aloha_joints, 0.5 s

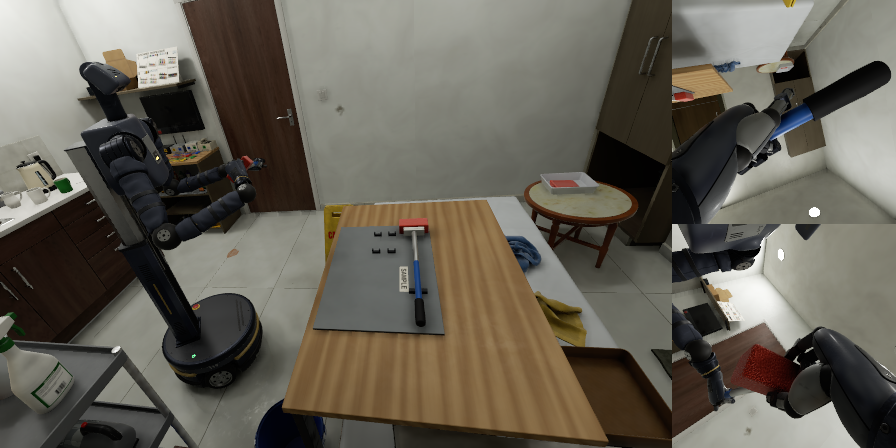R joints 10 35 -7 100 140 -77 -110, 433 -138 1155, 28 92 -27, -42 37 83, 24, tips 16 19 125, 16 71 125, 7 45 63, -10 43 56, -22 42 51. L joints -4 13 -14 110 128 20 84, 576 229 1092, 78 24 58, -63 32 71, 0, tips 65 -96 79, 22 -39 62, 5 -39 54, -12 -38 49, -28 -40 59. Torso joints 837. Base. Camera 453 -1494 1583, 23 83 -51, 93 -34 -14
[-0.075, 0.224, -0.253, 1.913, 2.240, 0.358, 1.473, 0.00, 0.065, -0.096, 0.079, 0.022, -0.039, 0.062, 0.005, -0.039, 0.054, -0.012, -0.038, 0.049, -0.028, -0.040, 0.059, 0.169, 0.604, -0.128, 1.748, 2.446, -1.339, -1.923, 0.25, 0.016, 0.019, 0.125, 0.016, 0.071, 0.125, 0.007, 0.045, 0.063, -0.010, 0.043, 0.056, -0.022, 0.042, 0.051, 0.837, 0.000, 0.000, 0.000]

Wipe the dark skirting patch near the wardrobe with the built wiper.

[-0.073, 0.213, -0.254, 1.921, 2.247, 0.381, 1.471, 0.00, 0.064, -0.096, 0.080, 0.022, -0.041, 0.058, 0.005, -0.044, 0.053, -0.013, -0.041, 0.046, -0.028, -0.041, 0.057, 0.162, 0.605, -0.126, 1.750, 2.450, -1.332, -1.915, 0.10, 0.028, 0.063, 0.107, 0.022, 0.033, 0.109, 0.007, 0.045, 0.063, -0.010, 0.044, 0.056, -0.022, 0.042, 0.051, 0.838, -0.020, -0.003, 0.320]
